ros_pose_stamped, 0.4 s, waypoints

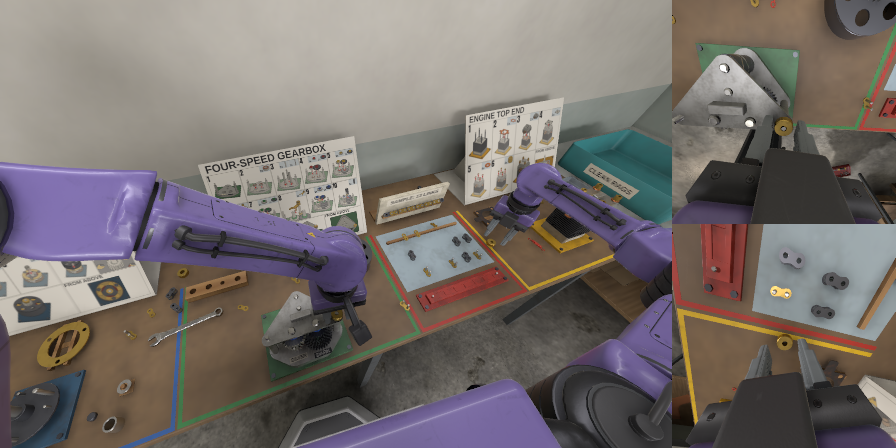R 460 -608 43, -1 0 -100, 87 50 -1, 39. L 318 -71 124, 1 0 -100, -3 -100 0, 33. Base. Camera 125 -20 632, 64 -16 -75, -24 -97 0
right_pose: {position: {x: 0.4600, y: -0.6077, z: 0.0435}, orientation: {x: -0.500, y: -0.866, z: 0.001, w: 0.003}}
right_gripper: {position: 0.0394}
left_pose: {position: {x: 0.3184, y: -0.0710, z: 0.1237}, orientation: {x: 1.000, y: -0.017, z: 0.003, w: 0.001}}
left_gripper: {position: 0.0328}
base: {forward: 0.0000, left: 0.0000, turn_left: 0.000}

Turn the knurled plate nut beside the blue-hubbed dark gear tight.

right_pose: {position: {x: 0.4604, y: -0.6073, z: 0.0436}, orientation: {x: -0.500, y: -0.866, z: 0.001, w: 0.003}}
left_pose: {position: {x: 0.3186, y: -0.0705, z: 0.1235}, orientation: {x: 0.875, y: -0.483, z: 0.003, w: 0.001}}
left_gripper: {position: 0.0000}
